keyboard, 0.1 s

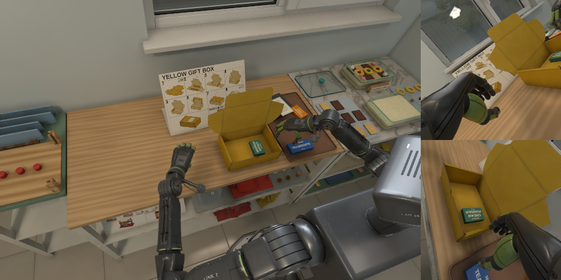R 416 876 645, 0 100 1, -86 0 51, 67, tips 15 6 125, 21 88 126, 4 88 125, -13 88 122, -27 87 110. L -19 863 522, 13 82 56, -18 58 -80, 25, tips 15 -27 125, 22 -67 125, 4 -67 126, -13 -67 121, -27 -70 109. Base. Camera 980, 6 82 58, 100 -7 0

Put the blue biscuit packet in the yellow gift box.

R> d17 f1 w2 e6 L> x1
